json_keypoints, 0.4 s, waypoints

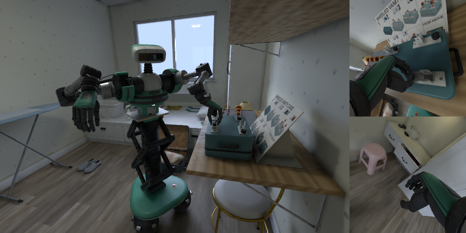R 423 -491 1116, 1 1 -100, 82 -57 0, 42, tips 15 18 125, 21 75 125, 4 76 125, -12 76 122, -28 78 109. L 552 87 1014, -1 0 -100, -38 -92 1, 15, tips 14 -32 124, 24 -64 125, 6 -60 124, -10 -41 57, -22 -41 52. Base. Camera 1103 -626 1336, -75 59 -30, 63 78 -4
{"right": {"points": [422.2, -491.9, 1235.7, 397.6, -473.2, 1115.7, 448.6, -508.5, 1115.8], "thumb": [15.0, 18.3, 124.5], "index": [21.0, 74.8, 124.8], "middle": [4.1, 75.8, 125.0], "ring": [-12.4, 76.3, 121.8], "little": [-27.6, 77.8, 109.1]}, "left": {"points": [553.2, 87.3, 1133.5, 545.4, 70.7, 1013.7, 558.9, 103.0, 1013.4], "thumb": [14.2, -31.7, 124.1], "index": [23.6, -63.5, 125.3], "middle": [6.1, -59.8, 124.5], "ring": [-9.6, -41.0, 57.1], "little": [-21.7, -41.2, 51.8]}, "base": [0.0, 0.0, 0.000]}

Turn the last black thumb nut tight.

{"right": {"points": [421.7, -491.1, 1236.3, 397.1, -472.5, 1116.2, 448.2, -507.9, 1116.3], "thumb": [15.0, 18.7, 123.8], "index": [21.0, 75.0, 124.8], "middle": [4.1, 75.9, 125.0], "ring": [-12.5, 76.5, 121.7], "little": [-27.5, 77.6, 109.1]}, "left": {"points": [554.2, 88.4, 1136.4, 545.1, 81.4, 1016.5, 561.9, 93.0, 1016.3], "thumb": [19.1, -63.6, 109.9], "index": [21.0, -45.9, 118.6], "middle": [5.7, -46.6, 118.3], "ring": [-10.1, -41.8, 56.4], "little": [-21.4, -41.1, 51.8]}, "base": [0.0, -0.1, 0.000]}
